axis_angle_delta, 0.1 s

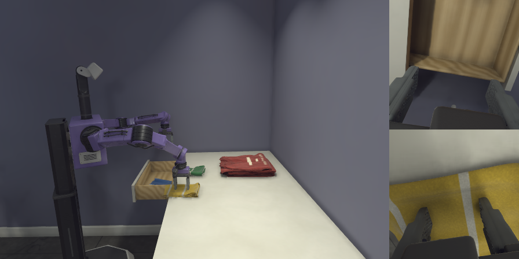R 516 -279 816, 0 -1 -100, 86 -51 1, 63. L 602 310 932, -3 -8 -100, -91 41 0, 89. Base. Camera 59 -1595 1456, 38 90 -21, 92 -39 -3

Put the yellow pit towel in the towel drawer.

right position: -0.6 0.3 1.8; rotation: -0.46 -0.84 0.27 3.7; gripper: 6.6
left position: 0.0 0.0 0.0
